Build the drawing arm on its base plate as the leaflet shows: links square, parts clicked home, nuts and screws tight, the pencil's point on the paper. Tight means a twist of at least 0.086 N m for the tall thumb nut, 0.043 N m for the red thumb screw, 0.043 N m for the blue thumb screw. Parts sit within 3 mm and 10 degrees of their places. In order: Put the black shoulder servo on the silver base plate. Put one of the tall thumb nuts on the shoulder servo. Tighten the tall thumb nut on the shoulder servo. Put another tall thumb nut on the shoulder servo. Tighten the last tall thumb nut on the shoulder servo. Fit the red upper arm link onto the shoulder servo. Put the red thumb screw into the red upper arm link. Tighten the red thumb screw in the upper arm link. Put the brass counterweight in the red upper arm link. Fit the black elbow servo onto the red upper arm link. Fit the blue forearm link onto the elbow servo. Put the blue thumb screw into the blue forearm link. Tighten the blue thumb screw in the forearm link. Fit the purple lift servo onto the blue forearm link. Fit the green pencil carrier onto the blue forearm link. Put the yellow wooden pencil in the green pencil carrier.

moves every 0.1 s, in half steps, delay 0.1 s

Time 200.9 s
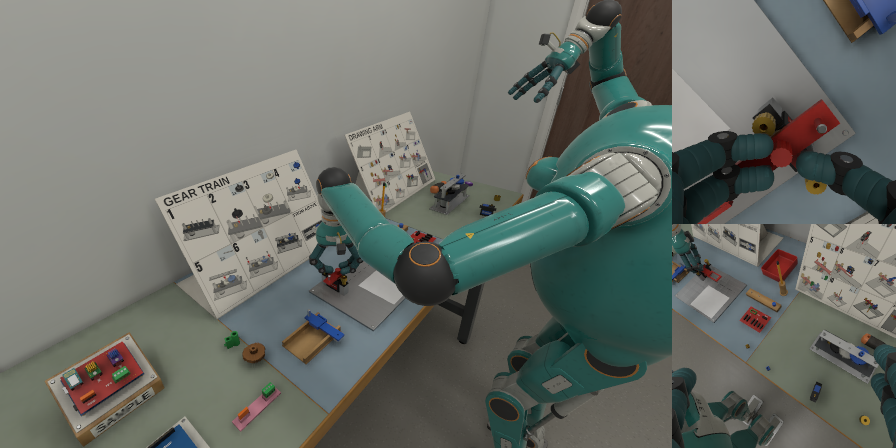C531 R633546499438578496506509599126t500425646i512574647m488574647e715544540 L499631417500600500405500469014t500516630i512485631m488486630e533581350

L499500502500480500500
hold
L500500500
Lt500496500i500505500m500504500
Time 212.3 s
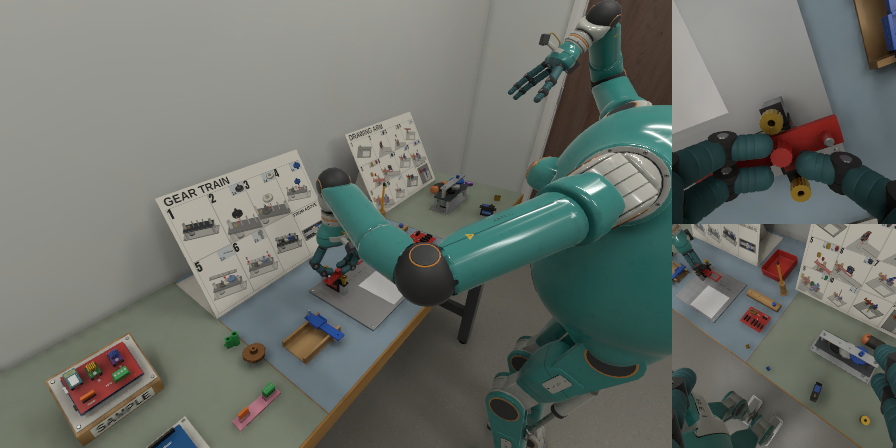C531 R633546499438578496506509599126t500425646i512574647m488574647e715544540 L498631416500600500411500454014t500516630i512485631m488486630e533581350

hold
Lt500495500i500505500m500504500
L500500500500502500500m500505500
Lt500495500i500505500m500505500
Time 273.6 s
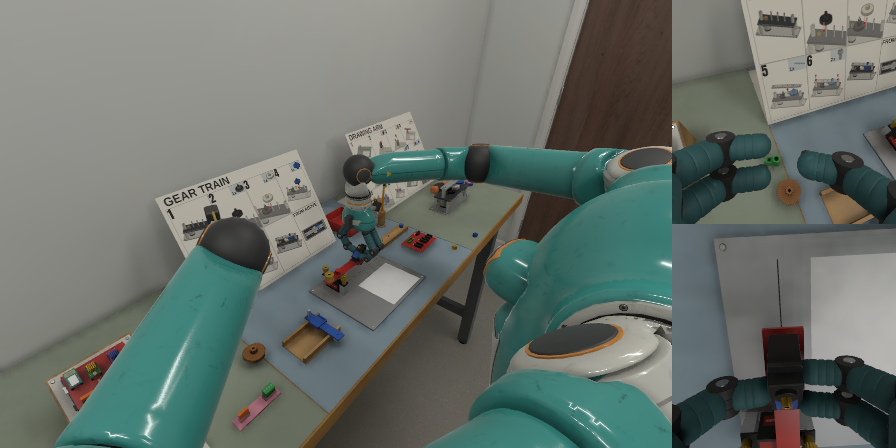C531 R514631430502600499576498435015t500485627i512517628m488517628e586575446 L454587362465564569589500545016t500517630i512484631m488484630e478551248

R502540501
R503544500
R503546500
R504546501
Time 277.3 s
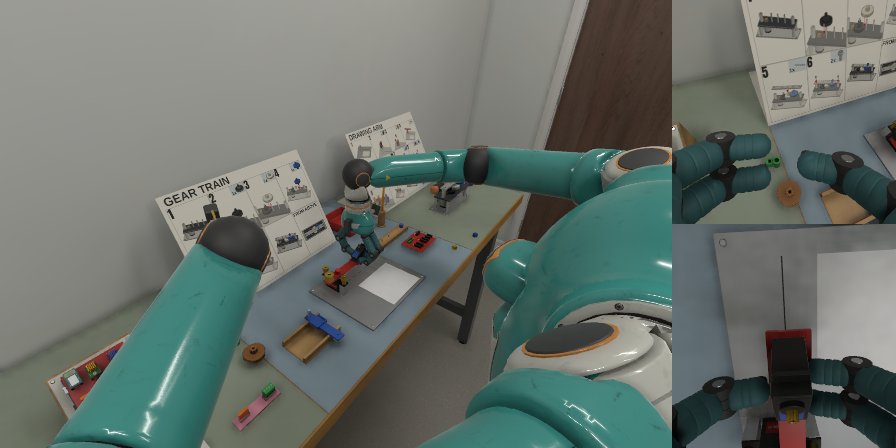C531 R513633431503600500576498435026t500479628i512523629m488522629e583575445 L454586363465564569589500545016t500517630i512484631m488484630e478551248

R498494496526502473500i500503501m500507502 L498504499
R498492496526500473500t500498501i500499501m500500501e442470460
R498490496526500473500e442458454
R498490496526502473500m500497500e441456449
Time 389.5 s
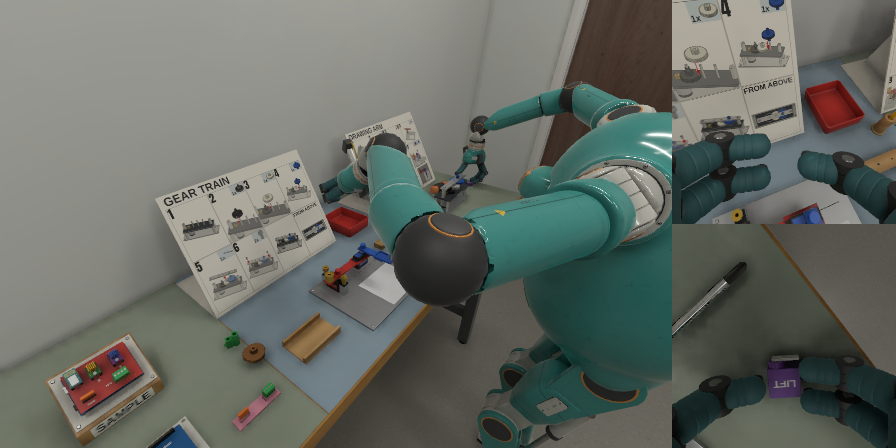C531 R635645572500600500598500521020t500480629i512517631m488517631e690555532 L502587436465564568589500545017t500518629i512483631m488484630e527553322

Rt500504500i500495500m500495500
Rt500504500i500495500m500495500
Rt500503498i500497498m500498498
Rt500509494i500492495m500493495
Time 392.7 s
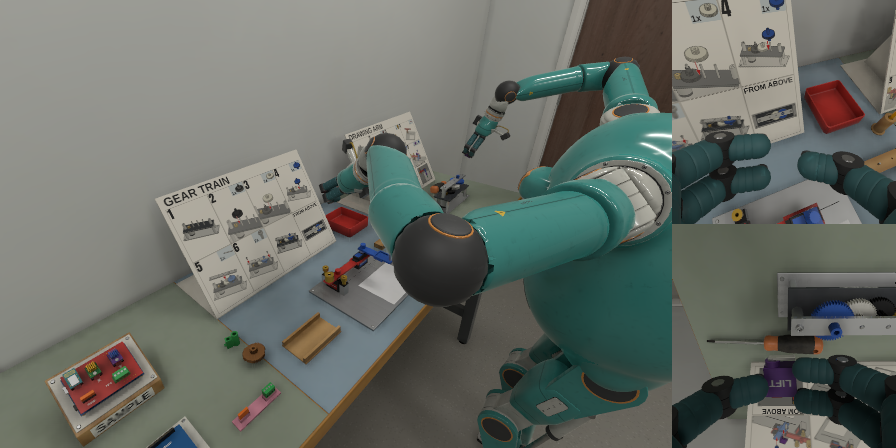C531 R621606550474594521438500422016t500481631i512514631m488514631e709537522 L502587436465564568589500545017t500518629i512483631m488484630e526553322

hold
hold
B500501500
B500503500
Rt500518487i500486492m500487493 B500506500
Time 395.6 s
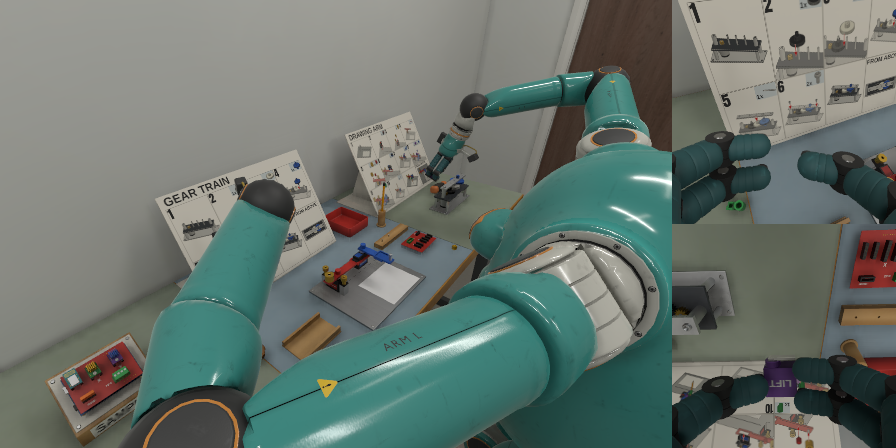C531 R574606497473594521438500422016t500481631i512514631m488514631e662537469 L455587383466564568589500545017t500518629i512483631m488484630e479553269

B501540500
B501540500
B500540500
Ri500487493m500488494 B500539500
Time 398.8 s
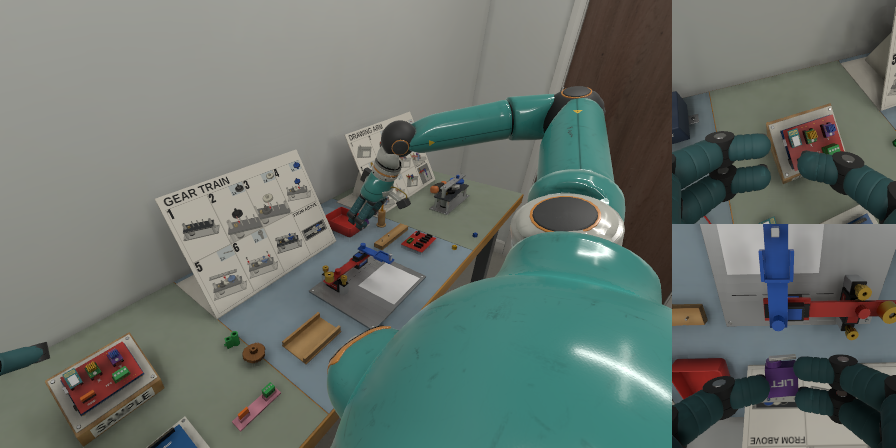C531 R516606432473594521438500422016t500482630i512515633m488515632e604537404 L396587319466564569589500545017t500518629i512483631m488484630e420553204

R528528480485500481500
R535538472478500476500
R536542471478500476500
R530540478483502480500t500516489i500484490m500486491
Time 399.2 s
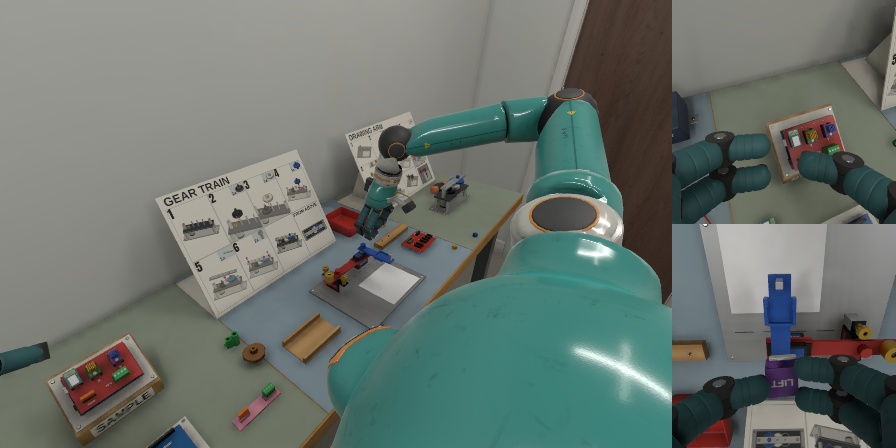C531 R523613427487599510438499422016t500482629i512515633m488515632e602538405 L396587319466564568589500545017t500518629i512483631m488484630e420553204

R519534487489502485500
R508520494
hold
hold
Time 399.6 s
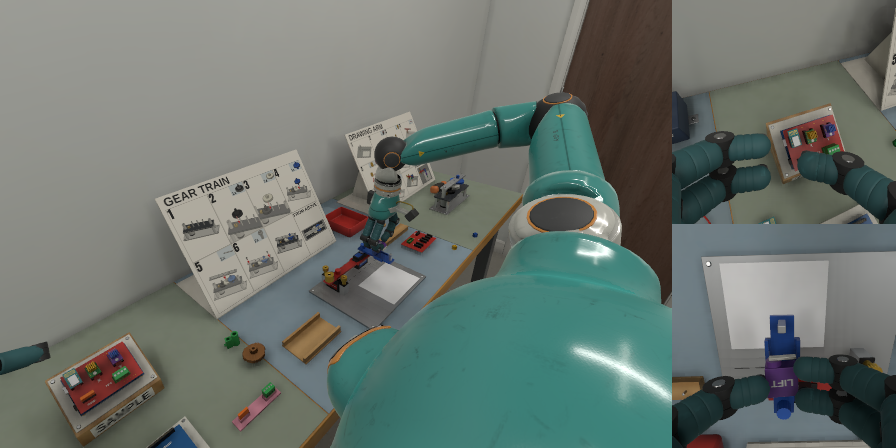C531 R526619424495600503437499423016t500482630i512515633m488515632e599540406 L396587319466564569589500545017t500518629i512483631m488484630e420553204

R500500500
R501504498
R503508497498504499500
R503510497
R503510497500504500500
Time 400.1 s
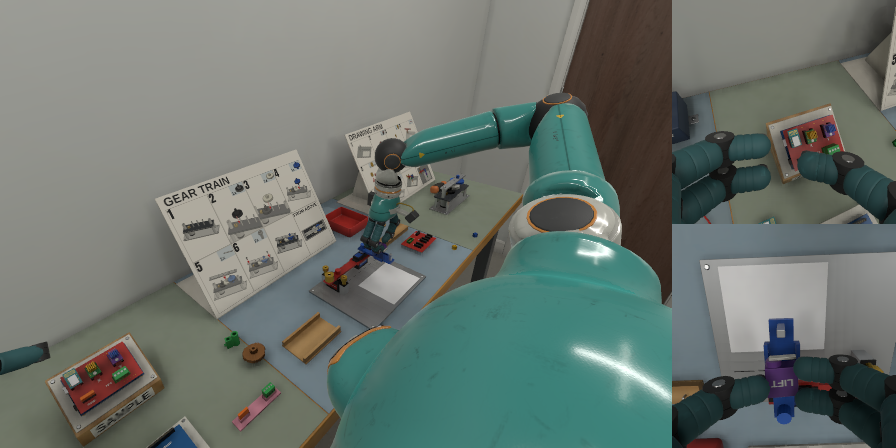C531 R527620424496600503435499424016t500482630i512515633m488515632e599540407 L396587319466564569589500545017t500518629i512483631m488484630e420553204

R504510495500506500500
R505510497
R503510497499504502500
R501510498
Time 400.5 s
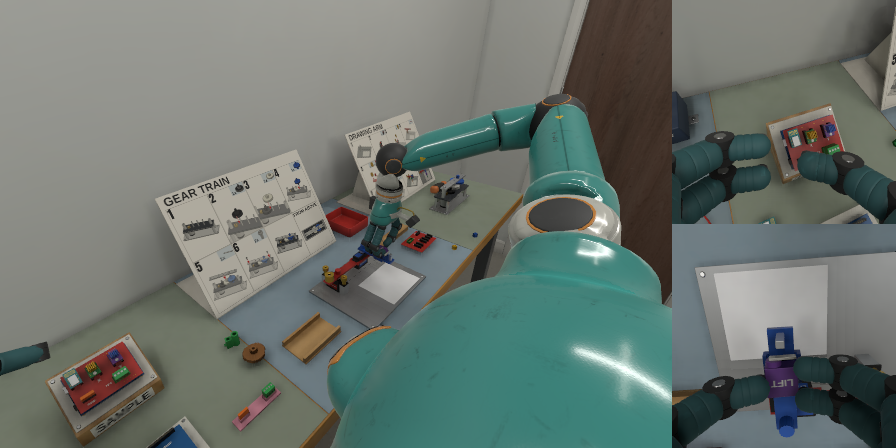C531 R528622423496600503433499426016t500482630i512515633m488515632e600541406 L396587319466564569589500545017t500518629i512483631m488484630e420553204

R500512500
R500512500
R500512500t500516490m500485491
R500500500
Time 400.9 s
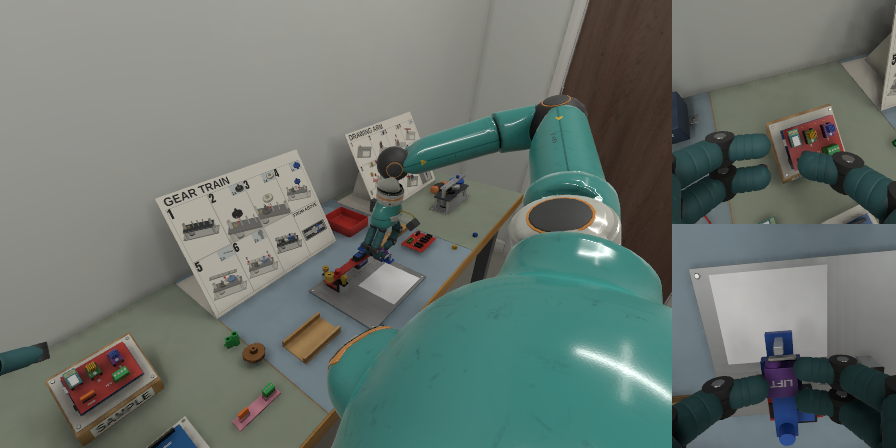C531 R528624423495600503432499426016t500481630i512514632m488514631e600541407 L396587319466564569589500545017t500518629i512483631m488484630e420553204

hold
hold
hold
hold
hold
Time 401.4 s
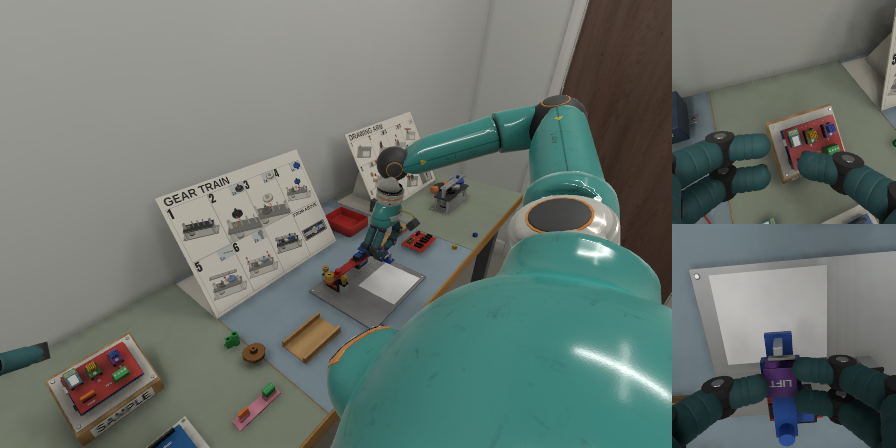C531 R528624423495600502432499426016t500481630i512514632m488514631e600541407 L396587319466564569589500545017t500518629i512483631m488484630e420553204

hold
R500504500
R500508500501502498500
R499510502
R500512503m500487493
R500500500
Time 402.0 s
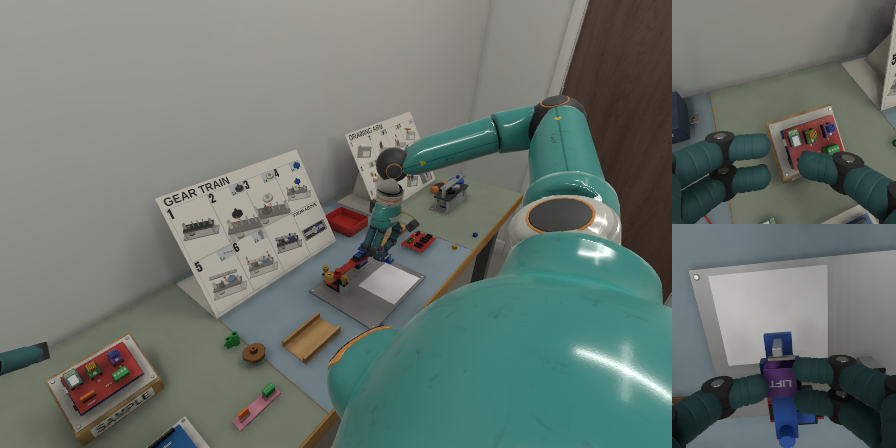C531 R528624423496600503432499427016t500481630i512514631m488514631e599542407 L396587319466564569589500545017t500518629i512483631m488484630e420553204

hold
hold
hold
hold
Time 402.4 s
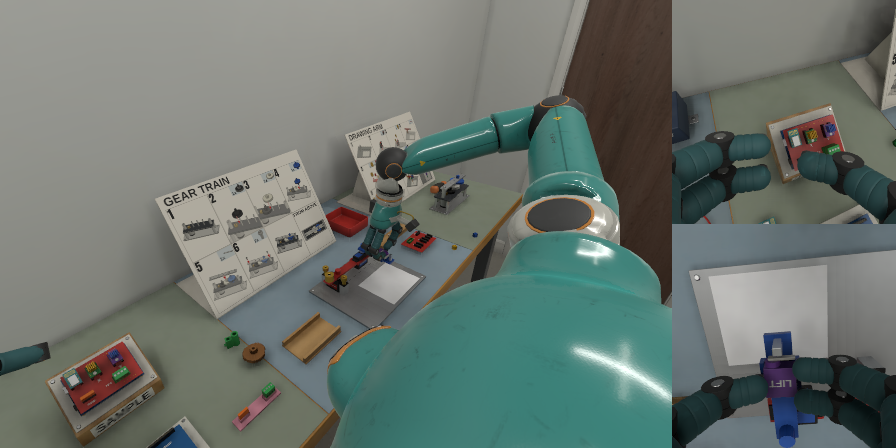C531 R528624423496600503432499427016t500481630i512514632m488514631e599541407 L396587319466564568589500545017t500518629i512483631m488484630e420553204

hold
R500502503500496500500
R500502503500494500500
hold
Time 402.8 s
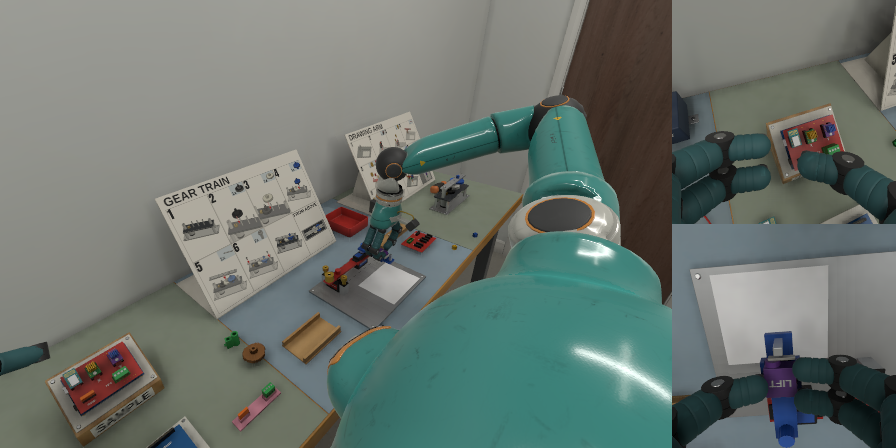C531 R528624423496600503433499426016t500481630i512514632m488514631e599541407 L396587319466564569589500545017t500518629i512483631m488484630e420553204

R500502500500498500500
hold
hold
R500504500
R500508500
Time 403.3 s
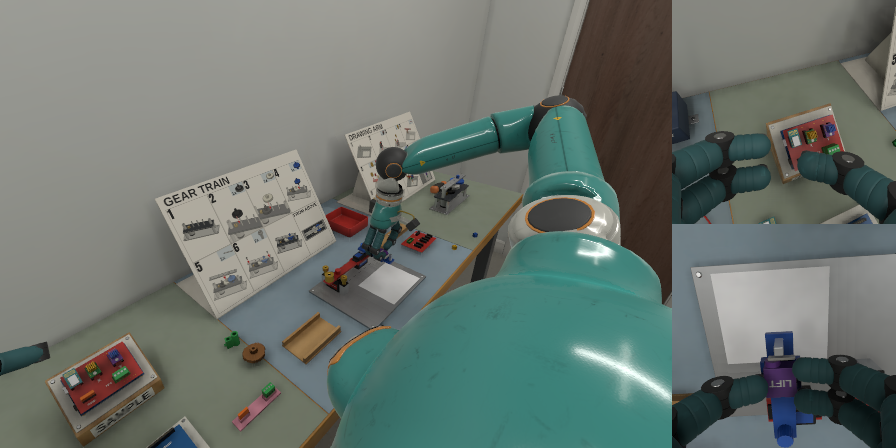C531 R528624423496600503434499425016t500481630i512514632m488514631e599541407 L396587319466564569589500545017t500518629i512483631m488484630e420553204

R500512500
R500516500
R502518501
R502522501
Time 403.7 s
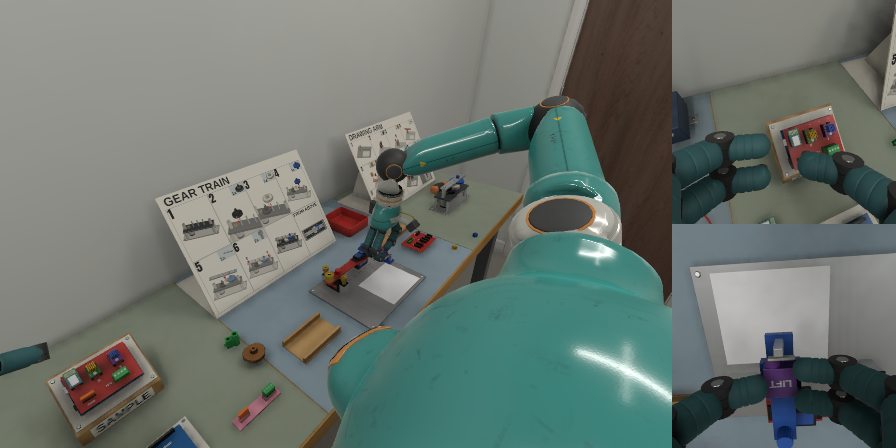C531 R528625423496600503434500425016t500481630i512514631m488514631e599542407 L396587318466564569589500545017t500518629i512483631m488484630e420553204

R502524501
R502528501
R502530501
R502534501i500486494m500487493
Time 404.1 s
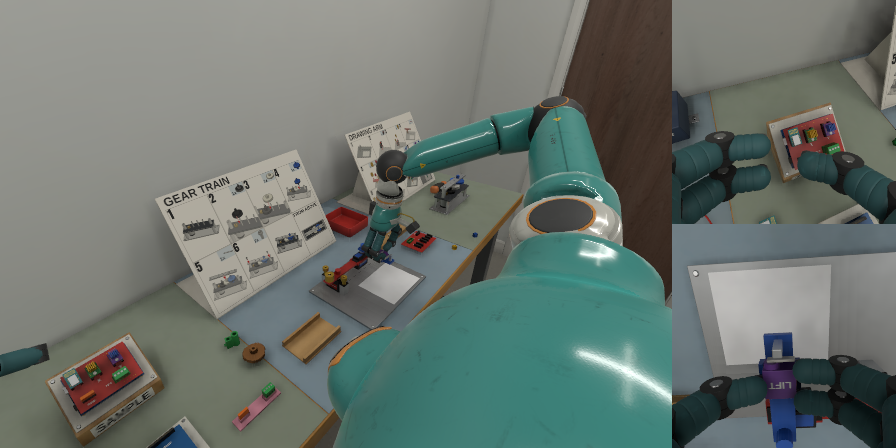C531 R527625423495600504434500425016t500480629i512514630m488514630e599542407 L397587318466564569589500545017t500518629i512483631m488484630e420553204

R500502503 L499500504
hold
hold
hold
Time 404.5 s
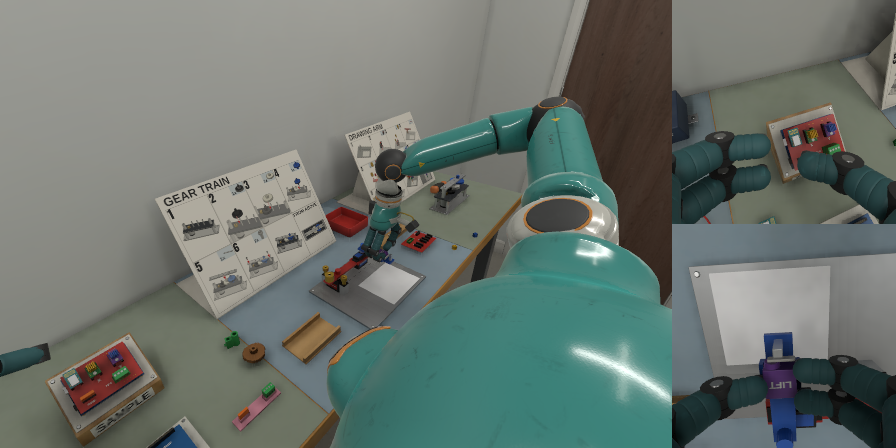C531 R527625423496600503434499425016t500481629i512514630m488514631e599542407 L396587319466564569589500545017t500518629i512483631m488484630e420553204

hold
hold
R499502502
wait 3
R500500500
hold
Ri500485492m500486492
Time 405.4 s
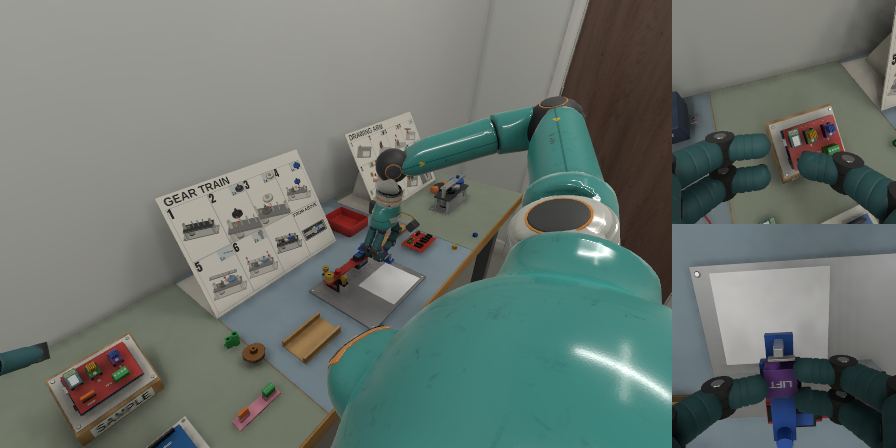C531 R527625423496600503434499425016t500481630i512514631m488514631e599542407 L396587319466564569589500545017t500518629i512483631m488484630e420553204

L500502500
Rt500513493i500488494m500489494
Rt500505498i500496498m500496498
Rt500499500i500501500m500501500
Rt500498500i500502500m500503500
Rt500496500i500504500m500504500
Rt500495500i500506500m500506500
Rt500495500i500509500m500508500
Ri500507500
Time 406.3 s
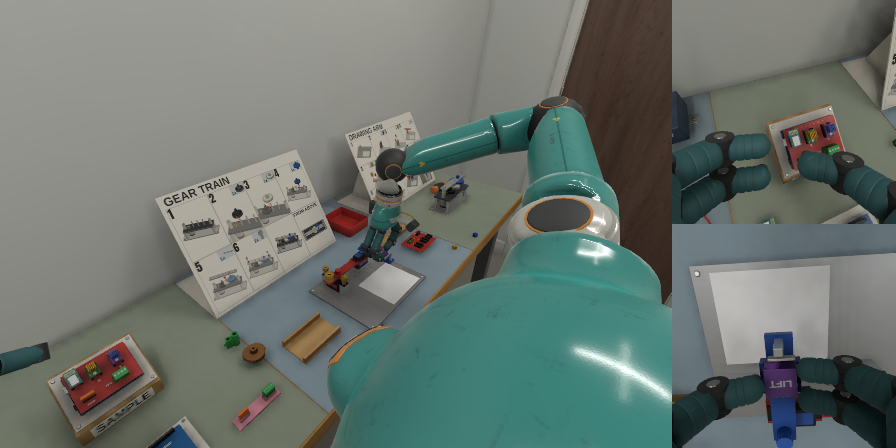C531 R527625423496600503434499425025t500477630i512518631m488519631e599542407 L396587319466564569589500545017t500518629i512483631m488484630e420553204

Rm500504499
hold
hold
Rt500501500
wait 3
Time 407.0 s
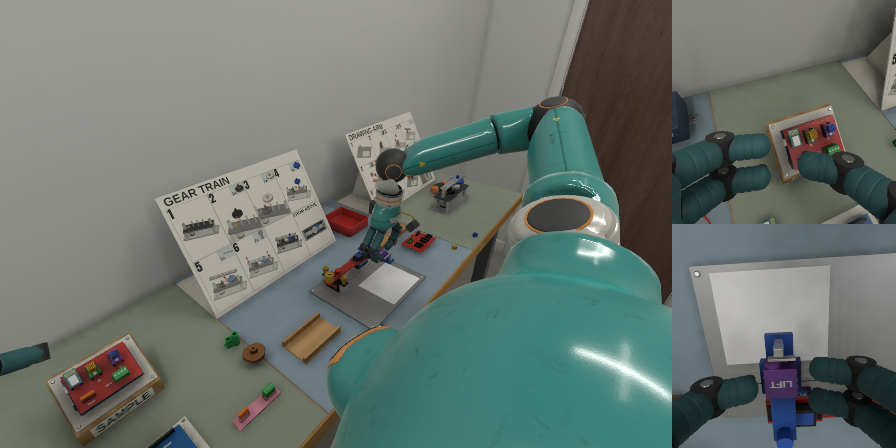C531 R527625423496600503434499425032t500475630i512524631m488524630e599542407 L396587319466564569589500545017t500518629i512483631m488484630e420553204

hold
R495486496503484505500t500502499i500498499m500499500
R487472491508466509500t500504498i500496498m500497499
R475474483512450510500t500502499i500498499m500499499
R464484477516440512500t500504499i500497499m500497499
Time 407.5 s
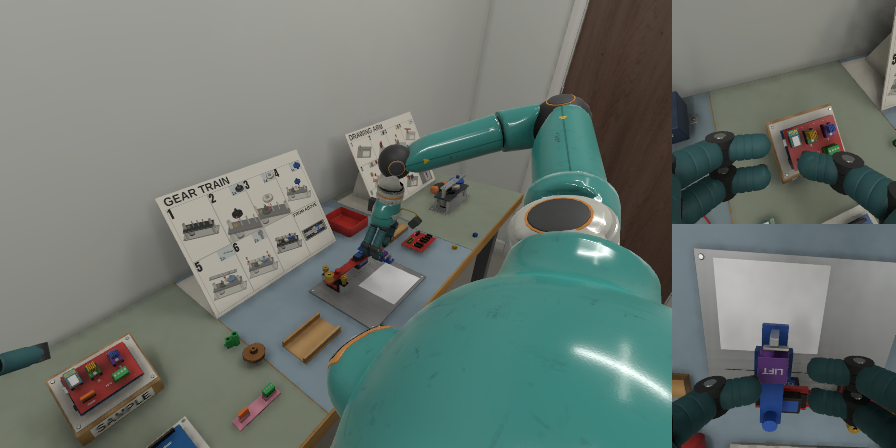C531 R524620421489599506453501412027t500478628i512522630m488522630e601540406 L396587319466564569589500545017t500518629i512483631m488484630e420553204

R457488473518438513500t500498501i500501501m500501501
R456490472519438511500t500501500i500499500m500499500
R458492472521436510500t500498501i500501501m500501501
R457492473522436508500
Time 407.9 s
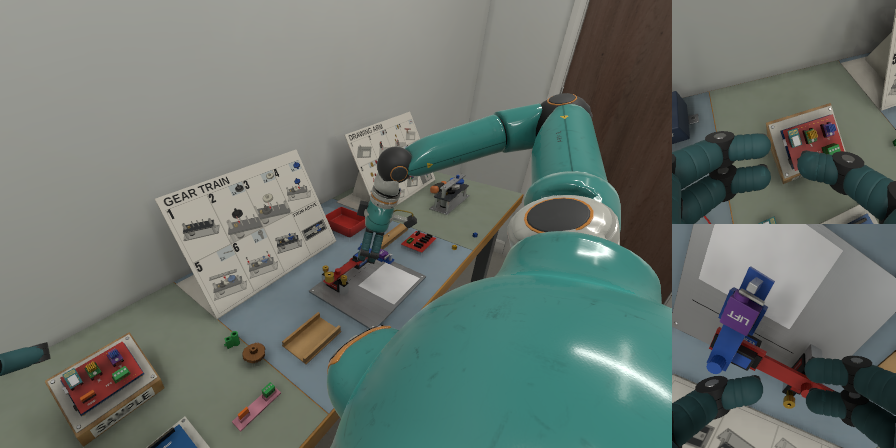C531 R516618416478597512493511401026t500478629i512521630m488522630e601541406 L396587319466564569589500545017t500518629i512483631m488484630e420553204

R456492472523438507500
R456494472522438506500
R456492472521438503500e475502510
R454492473523438498500e470502513
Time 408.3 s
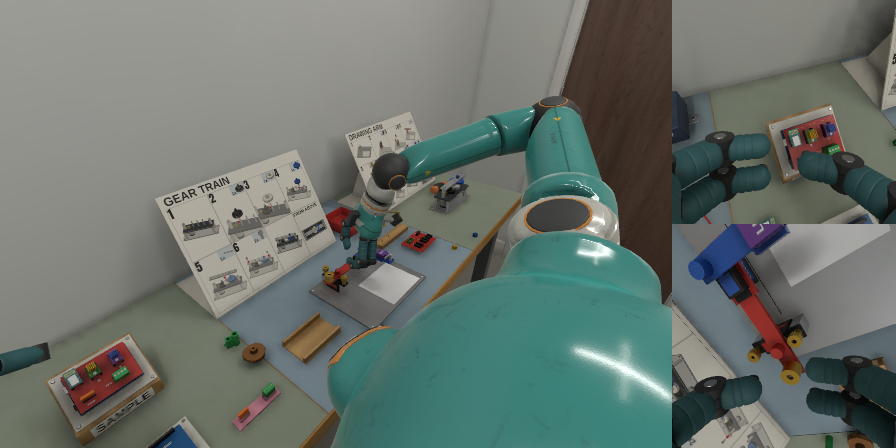C531 R506617410466593514538527412028t500477629i512522630m488522631e598542407 L396587319466564569589500545017t500518629i512483631m488484630e420553204

R453492472521438494500e457504516
R453496472521438491500
R453496472521438491500
R453500472521438491500
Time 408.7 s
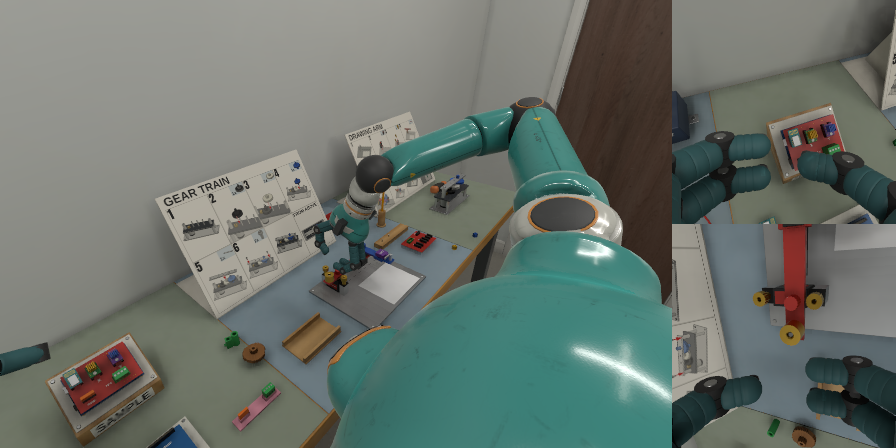C531 R496615404464592512575537445028t500477629i512522630m488522631e589543411 L396587319466564568589500545017t500518629i512483631m488484630e420553204

R451502474521438491500
R451504474522436493500
R453508472522436493500e445506508
R454512471522438493500e442504505
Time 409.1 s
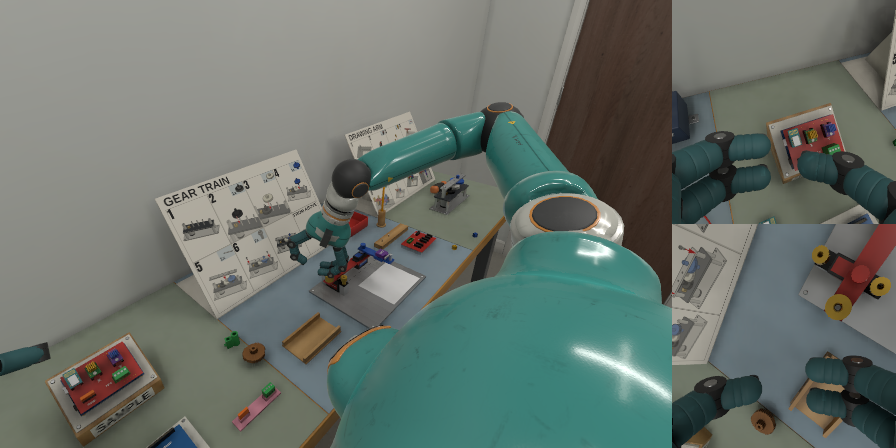C531 R484616397464593510593536499028t500477629i512522630m488522631e574546414 L396588319466564568589500545017t500518629i512483631m488484630e420553204

R454514473522438493500e444508504
R454518473522438496500e446510501
R456520475522438496500
R456520475524438494500
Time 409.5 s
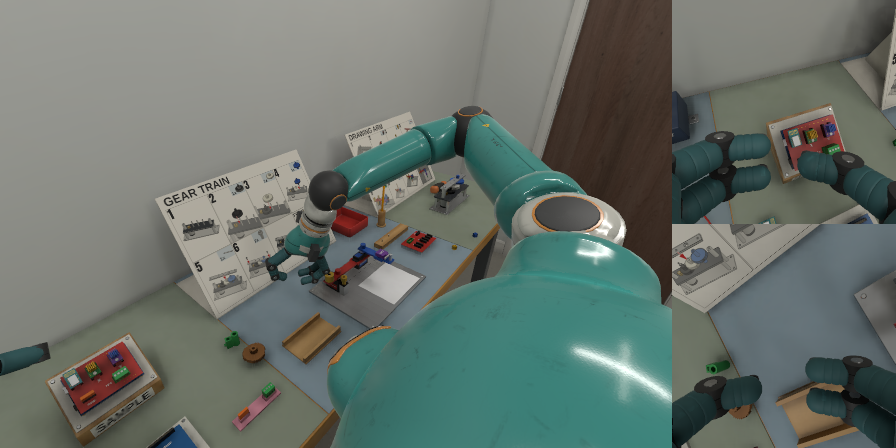C531 R475619392464593508586530542028t500477629i512522630m488522631e565547415 L396587319466564569589500545017t500518629i512483631m488484630e420553204

R457524473522438493500
R459524475520438489500
R457522476519438485500
R456522475516438482500
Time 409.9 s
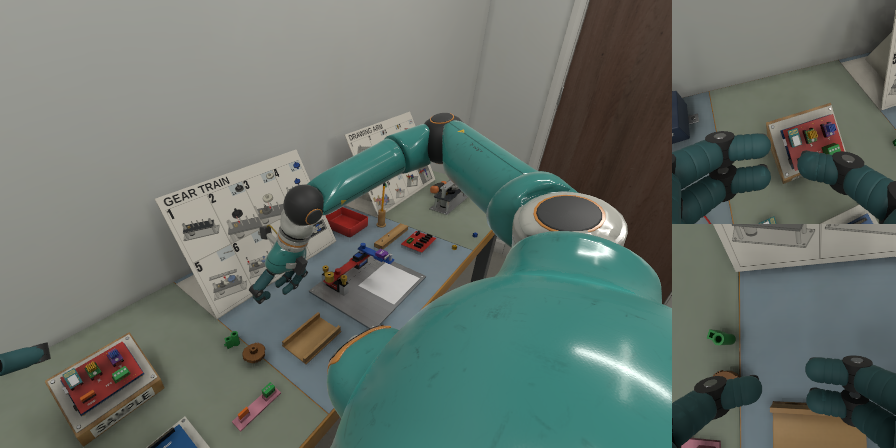C531 R464625385469595506553512584028t500477629i512522630m488522631e548550413 L396587319466564568589500545017t500518629i512483631m488484630e420553204

R457522476514438481500e427502477
R457522476513438479500e427502474
R457520476510436479500
R457524476508436478500
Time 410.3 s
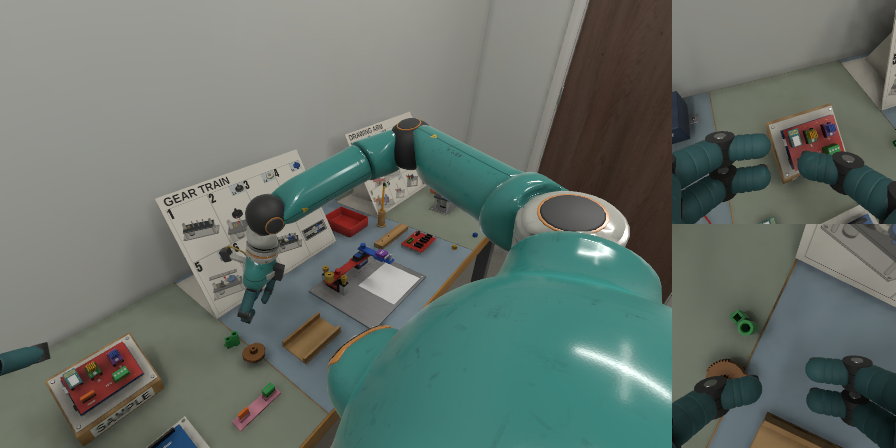C531 R456629380480598503515500599028t500477629i512522630m488522631e536551409 L396588319466564568589500545017t500518629i512483631m488484630e420553204

R456522478507436480500
R459524477504438480500
R465526480503446481500
R472526484500456484500
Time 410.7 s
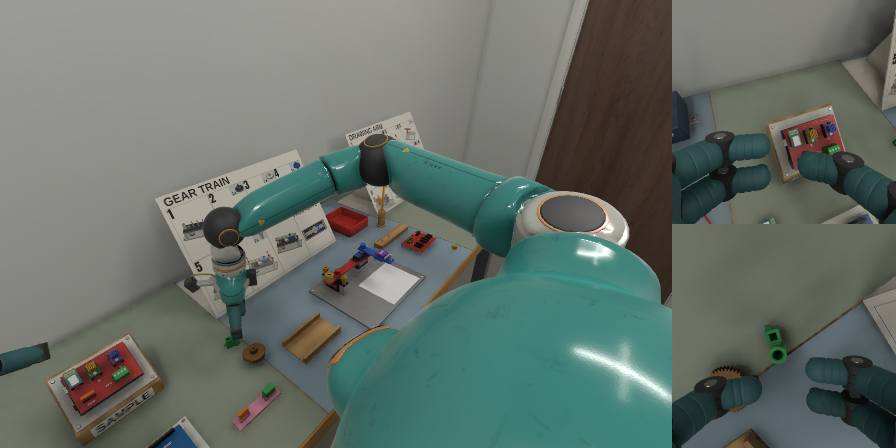C531 R446635375496600501463498593028t500477629i512522630m488522631e517557398 L396587319466564568589500545017t500518629i512483631m488484630e420553204

R485518490499474492500
hold
hold
hold
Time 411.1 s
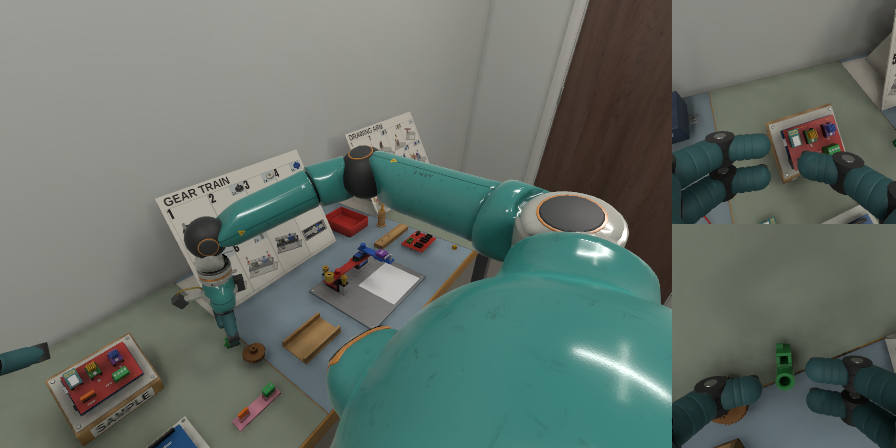C531 R445638373500600500453500588028t500477629i512522630m488522631e513559395 L396587319466564569589500545017t500518629i512483631m488484630e420553204

R499500502
hold
R500494500500514500500t500502500i500499500m500499500
R500480500502538501500t500504499i500497499m500497499
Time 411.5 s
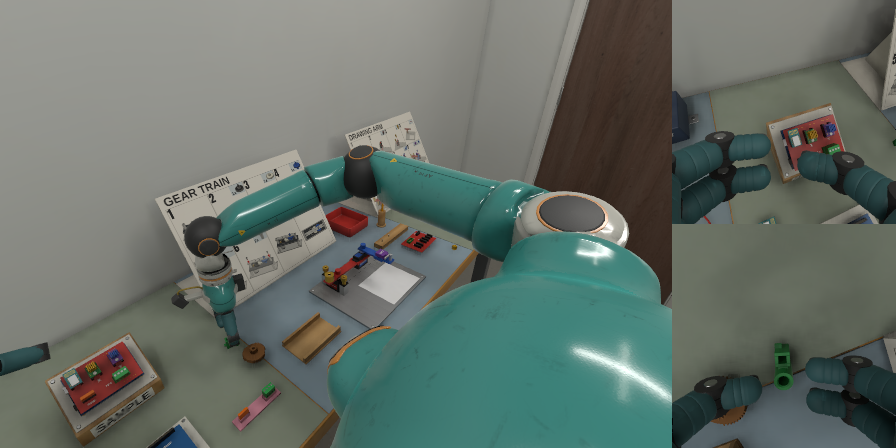C531 R444637374500600500457500590028t500477629i512522630m488522631e514558395 L396588319466564569589500545017t500518629i512483631m488484630e420553204

R502472501502554501500t500502500i500499500m500499500
R506472500503560500500t500503499i500498499m500498499
R510484498503560500500t500499501i500500501m500500501
R511500499503560500500
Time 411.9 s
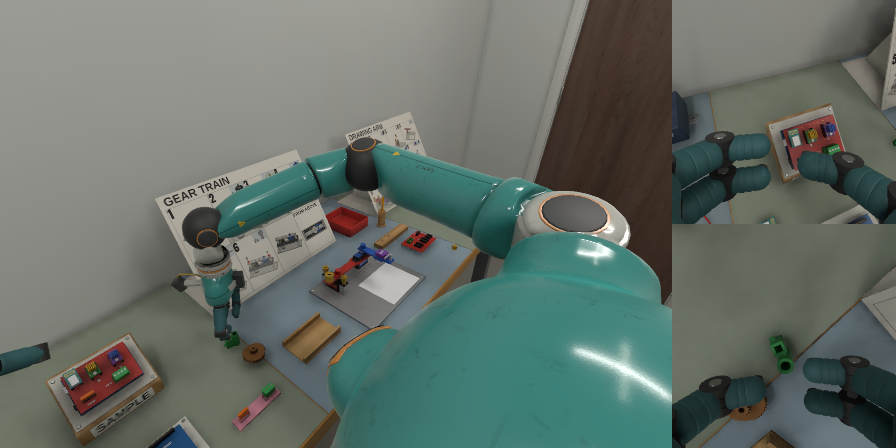C531 R446632374500600502499498600023t500480629i512520630m488520630e514554396 L396587319466564569589500545017t500518629i512483631m488484630e420553204

R513518501502556501500
R507528501502550501500t500499500
R502524501501534498500e494506495
R498512499500514500500e494500495
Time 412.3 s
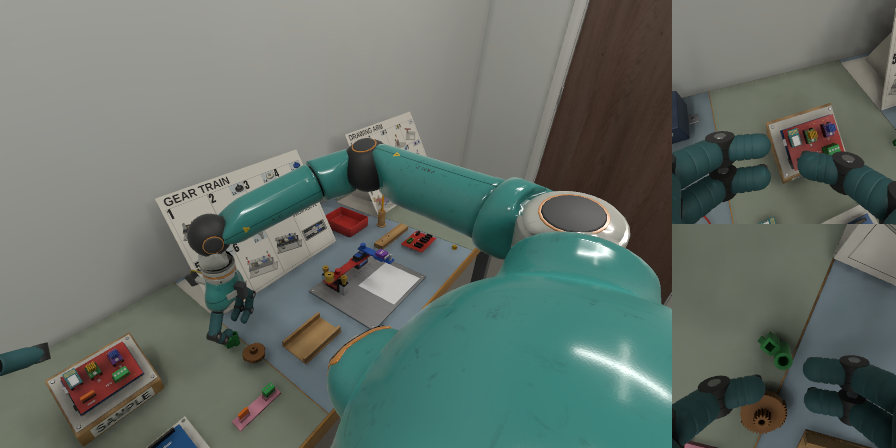C531 R447636374501600504532496595025t500479630i512520631m488521631e515556396 L396588319466564568589500545017t500518629i512483631m488484630e420553204

R498502499500504500500
hold
hold
R502510501500498500500
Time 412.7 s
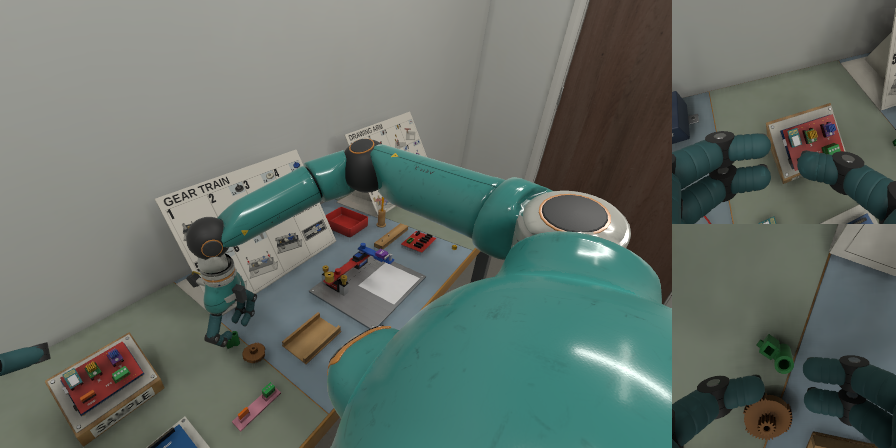C531 R447637374501600504536496593025t500479630i512520631m488521631e514556395 L396587319466564569589500545017t500518629i512483631m488484630e420553204

R502518501
R503522500500498500500
R500520500
R500514500
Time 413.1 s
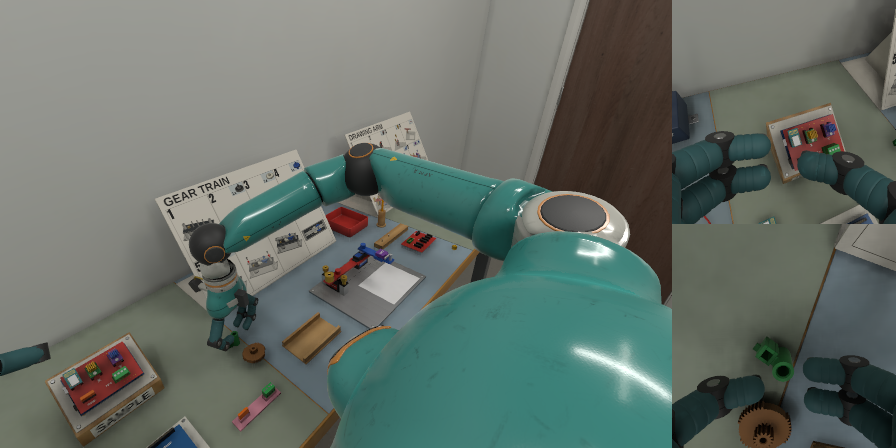C531 R448640374501600504535496594025t500479630i512520631m488521631e514558395 L396588319466564569589500545017t500518629i512483631m488484630e420553204

hold
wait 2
Rt500505500i500495500m500494500
hold
Ri500495500
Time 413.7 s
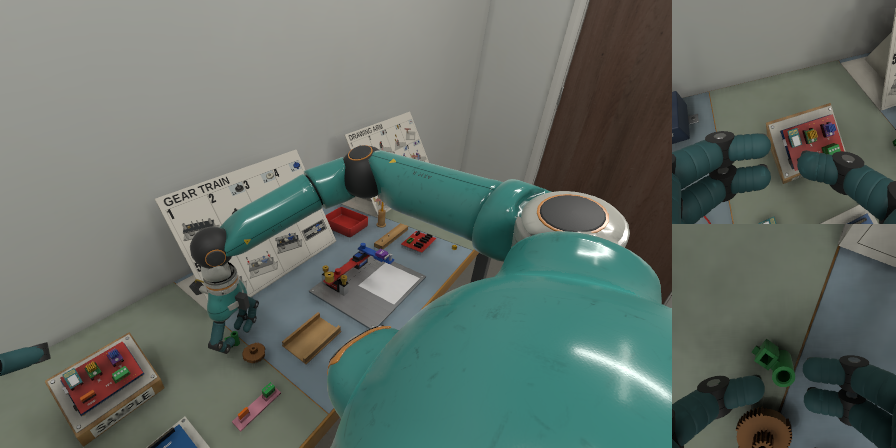C531 R448642374501600504534496594023t500479630i512520631m488520631e514559395 L396587319466564569589500545017t500518629i512483631m488484630e420553204

Rt500503500i500494500m500494500
Rt500503500i500495500m500494500
Rt500503500i500494500m500494500
Rt500504500i500494500m500494500
